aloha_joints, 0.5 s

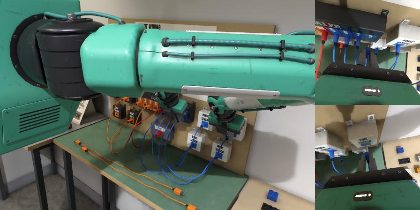R joints 96 62 -121 112 -134 48 -107, 620 -345 998, 56 1 -83, 0 -100 -2, 11. L joints 87 -1 -109 87 -130 74 -80, 621 -127 997, 58 0 -81, -1 -100 -1, 11. Torso joints 760. Base. Camera -146 -589 1385, 75 57 -35, 62 -79 5
[1.517, -0.021, -1.906, 1.514, -2.262, 1.289, -1.394, 0.10, 1.674, 1.080, -2.111, 1.963, -2.338, 0.830, -1.871, 0.10, 0.760, 0.000, 0.000, 0.000]

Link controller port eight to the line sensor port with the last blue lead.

[1.517, -0.021, -1.906, 1.514, -2.262, 1.289, -1.394, 0.00, 1.679, 1.073, -2.108, 1.946, -2.319, 0.826, -1.886, 0.00, 0.760, 0.000, 0.000, 0.000]
